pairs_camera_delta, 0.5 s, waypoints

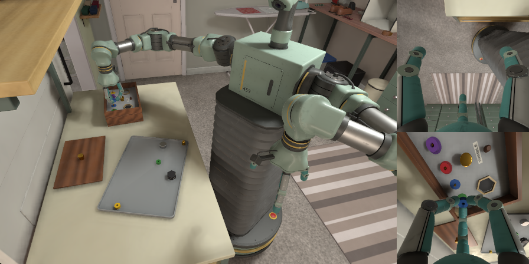R -418 -162 1146, -3 75 66, 79 42 -44, 15, tips 0 -16 146, 14 8 146, -12 7 146. L 219 139 644, -3 75 66, -69 -49 53, 142, tips 0 82 147, 71 -41 147, -71 -41 147. Base. Camera 764, 3 -75 -66

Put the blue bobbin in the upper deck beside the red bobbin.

R: position x=-17 y=+1 z=+36 rotation rx=-0.1 ry=+0.6 rz=+0.6 grip=-14 thumb thumb_x=+0 thumb_y=+9 thumb_z=-5 index index_x=-14 index_y=-7 index_z=-7 middle middle_x=+14 middle_y=-8 middle_z=-8 | L: position x=+0 y=+0 z=+0 | base forward=+0 left=+0 turn_left=+0.0
